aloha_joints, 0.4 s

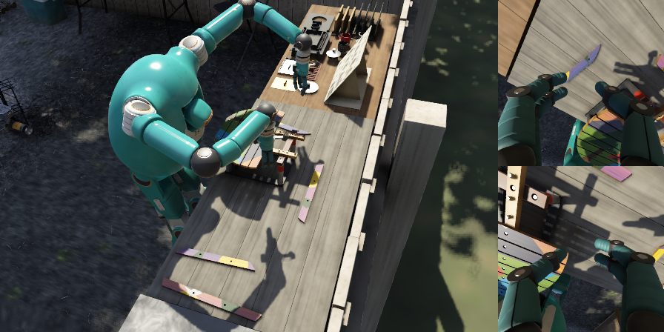R joints 90 47 -67 102 91 -90 138, 445 -74 953, -2 6 -100, 43 -90 -6, 38, tips 0 -28 145, 12 27 146, -12 27 146. L joints 103 89 -104 94 -74 72 -35, 459 435 950, -1 0 -100, 55 -84 0, 39, tips 0 29 145, 12 -27 146, -12 -27 146. Torso joints 471. Base. Camera 808 -1298 2134, -24 69 -69, 95 31 -2
[1.804, 1.560, -1.808, 1.648, -1.289, 1.261, -0.618, 0.31, 0.000, 0.029, 0.145, 0.012, -0.027, 0.146, -0.012, -0.027, 0.146, 1.570, 0.818, -1.169, 1.782, 1.585, -1.572, 2.412, 0.30, 0.000, -0.028, 0.145, 0.012, 0.027, 0.146, -0.012, 0.027, 0.146, 0.471, 0.000, 0.000, 0.000]

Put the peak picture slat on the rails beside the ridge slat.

[1.854, 1.557, -1.870, 1.650, -1.276, 1.244, 0.052, 0.31, 0.000, 0.029, 0.146, 0.012, -0.027, 0.146, -0.012, -0.027, 0.146, 1.540, 0.953, -1.163, 1.813, 1.572, -1.594, 2.597, 0.30, 0.000, -0.028, 0.145, 0.012, 0.027, 0.146, -0.012, 0.027, 0.146, 0.470, 0.000, 0.000, 0.000]
